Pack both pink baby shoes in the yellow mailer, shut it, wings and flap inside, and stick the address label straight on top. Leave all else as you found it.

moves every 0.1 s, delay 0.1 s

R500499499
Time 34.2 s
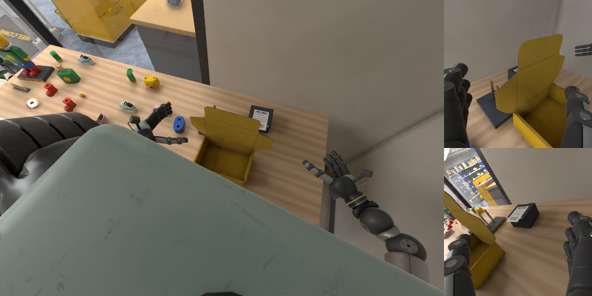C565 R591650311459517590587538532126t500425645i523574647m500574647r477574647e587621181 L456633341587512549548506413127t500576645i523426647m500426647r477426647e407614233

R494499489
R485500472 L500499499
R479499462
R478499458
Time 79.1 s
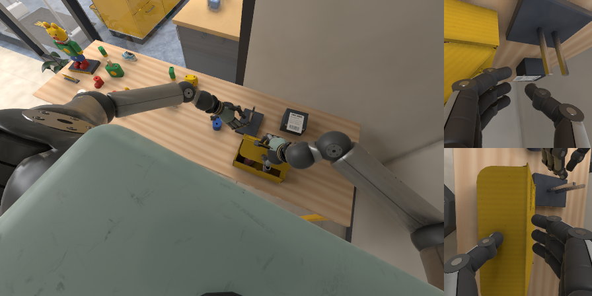C565 R544659327486587547527457586038t500471645i523527647m500526647r477527647e615601247 L531672371573568504510483598019t500519645i523483647m500483646r477483646e419600332

L552512497499510509500
L548513497499510508500
L543515497499508507500
L533519497500504504500
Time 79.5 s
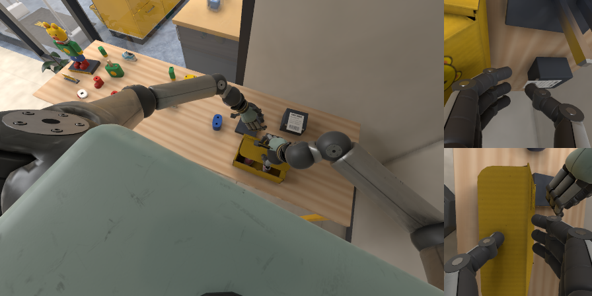C566 R544659327486587547527457586037t500472645i523527647m500526647r477527647e615601247 L552678370564577492527487596019t500519645i523483647m500483646r477483646e447600339

L523524496
L517527496
R499500499500500500500 L514525496500500500500
Rt500499500 L510520496
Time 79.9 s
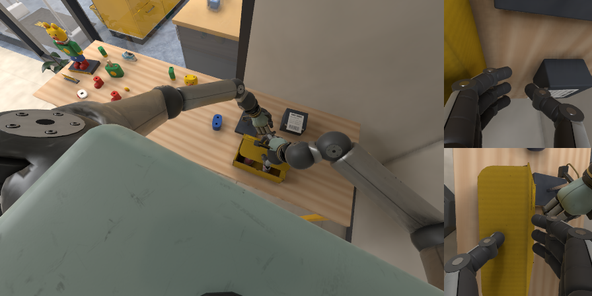C565 R544659327486587547527457586036t500472645i523527647m500526647r477527647e615601247 L562688369562578491529488595019t500519645i523483647m500483646r477483646e459602337

L506515494
L500509491
Rt500498500 L497504492
L497501495
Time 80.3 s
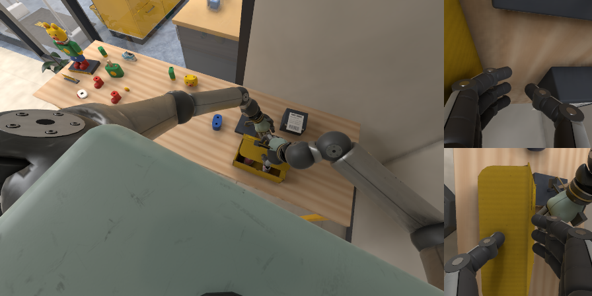C565 R544659327485587547527458586036t500472645i523527647m500526647r477527647e614601247 L565695366562578491529488595019t500519645i523484647m500483646r477483646e465604334

hold
Li500498500
hold
R499501500 Li500497500
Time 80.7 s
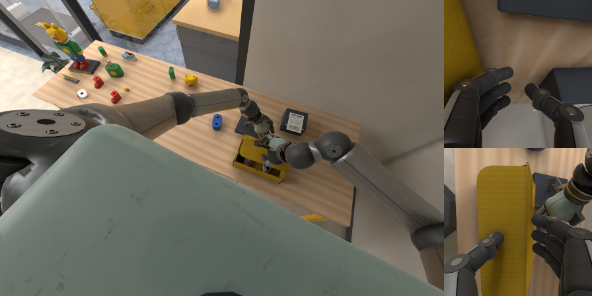C566 R544659327486587547527458587037t500471645i523527647m500526647r477527647e615601247 L565696366562578491529488595019t500519645i523485647m500483646r477483646e465604334

R499506500t500499501
R499510499501499500500 Li500496500
R499510499502500500500
R499510499
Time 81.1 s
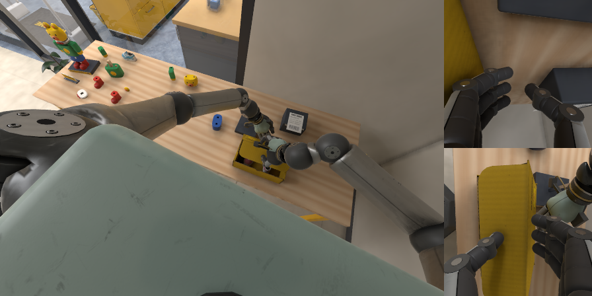C566 R544661327485587547526457587037t500471645i523527647m500526647r477527647e614602246 L565696366562578491529488595019t500519645i523484646m500483646r477483646e465604334

R498512498502501500500 Li500496501
R498514498503500500500
R499515497
R499515497502501499500
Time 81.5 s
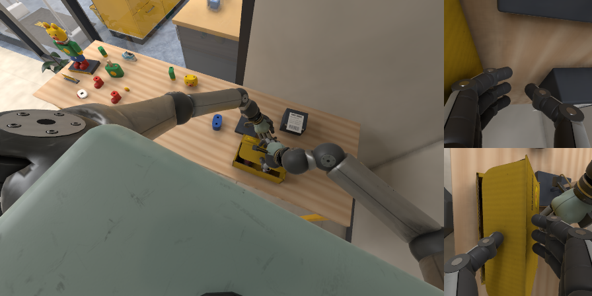C565 R544666326486586549527455585038t500471645i523527647m500526647r477527647e614604242 L565696366562578491529488595019t500519645i523483646m500483646r477483646e465604334

R498516497504502499500t500501500
R498517496507502499500e504502485
R498516494510502498500 Le501497502
R497516493512503498500
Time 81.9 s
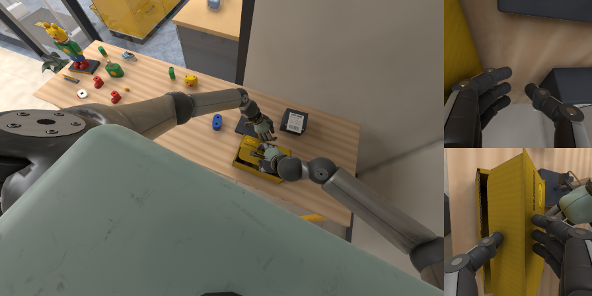C565 R543674325488582555528449582038t500471645i523527647m500526647r477528647e616606235 L565696366562578491529488595019t500519645i523483647m500483646r477483646e465603335

R497516493513503498500r500499500
R499516493513503498500
R499514495512503498500
R500512496510503498500r500497500
